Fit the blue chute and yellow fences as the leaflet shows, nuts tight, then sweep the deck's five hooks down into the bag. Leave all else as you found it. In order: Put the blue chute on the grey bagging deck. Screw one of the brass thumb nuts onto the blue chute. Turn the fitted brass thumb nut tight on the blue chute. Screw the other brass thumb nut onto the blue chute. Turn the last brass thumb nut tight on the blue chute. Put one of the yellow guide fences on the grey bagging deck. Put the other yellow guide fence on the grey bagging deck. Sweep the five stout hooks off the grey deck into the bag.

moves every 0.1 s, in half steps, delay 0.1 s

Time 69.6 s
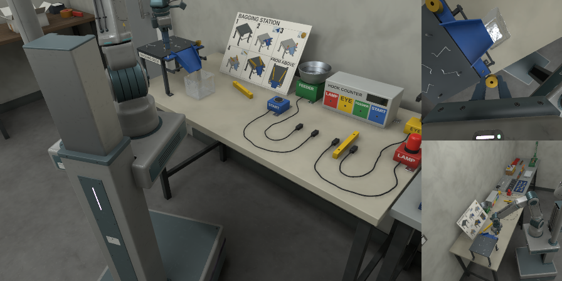C536 R444617575500600500537500407024e421515502

R491502516501452498500
R495502511501470498500
R496500505500484500500
R499500502500492500500
R499500502500496500500
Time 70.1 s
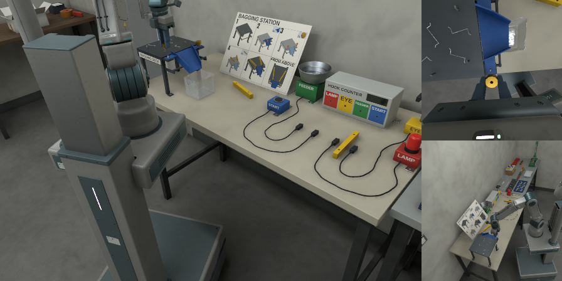C536 R442618579500600501569500428024e422516505

hold
hold
hold
R504516505
R507534508
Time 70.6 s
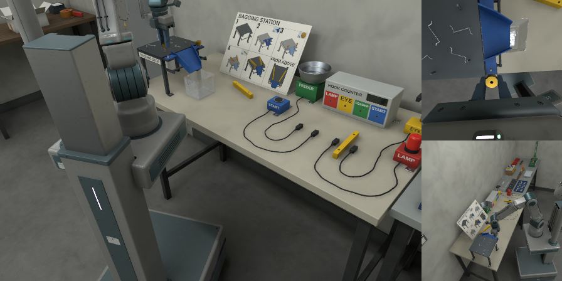C536 R442618580500600501571500429024e422516505

R505536506
R502528504e490510520
R500520500
R500518500
R500514500
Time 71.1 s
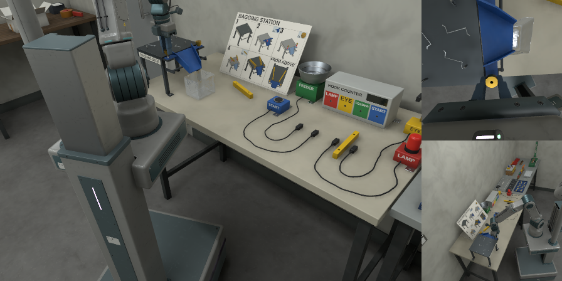C536 R443626581500600501571500429024e420518510

R500512500
R500508500
hold
hold
R500502500500546500500
R500502500499592502500
